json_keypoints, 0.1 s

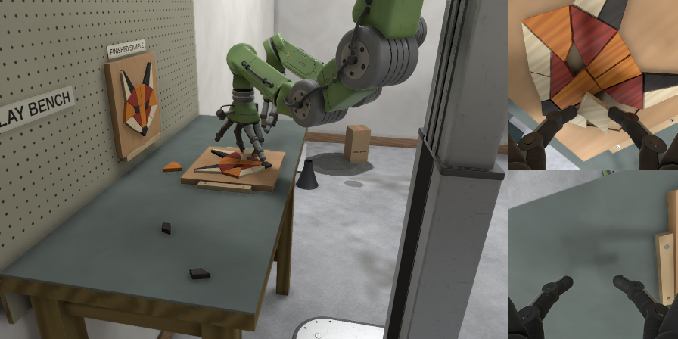R 351 -359 65, 0 0 -100, 24 97 0, 126, tips 18 -103 129, 18 104 128, -18 31 147, -18 -33 147. L 401 -125 54, 0 0 -100, 80 -60 0, 126, tips 18 103 128, 18 -103 128, -18 -26 147, -18 26 147. Base. Camera 142 895 449, 20 -90 -39, -98 -22 0
{"right": {"points": [350.5, -358.7, 184.6, 333.9, -429.9, 64.7, 368.3, -287.9, 64.6], "thumb": [18.4, -103.1, 128.7], "index": [18.4, 104.0, 127.8], "middle": [-18.4, 31.2, 147.0], "ring": [-18.4, -32.8, 147.0]}, "left": {"points": [400.9, -125.3, 173.7, 459.9, -168.9, 53.9, 342.9, -81.5, 53.5], "thumb": [18.4, 103.0, 128.4], "index": [18.4, -103.1, 128.2], "middle": [-18.4, -26.3, 147.0], "ring": [-18.4, 25.6, 146.9]}, "base": [0.0, 0.0, 0.000]}

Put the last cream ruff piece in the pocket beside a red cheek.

{"right": {"points": [350.6, -358.4, 184.7, 333.9, -429.5, 64.7, 368.3, -287.5, 64.8], "index": [18.4, 103.5, 127.4], "middle": [-18.4, 32.0, 147.0], "ring": [-18.4, -32.7, 147.1]}, "left": {"points": [387.5, -147.8, 174.5, 456.2, -172.1, 54.4, 318.3, -123.8, 54.6], "thumb": [18.4, 103.1, 128.4], "index": [18.4, -103.1, 128.1], "middle": [-18.4, -20.2, 145.8], "ring": [-18.4, 19.0, 145.2]}, "base": [0.0, 0.1, 0.000]}
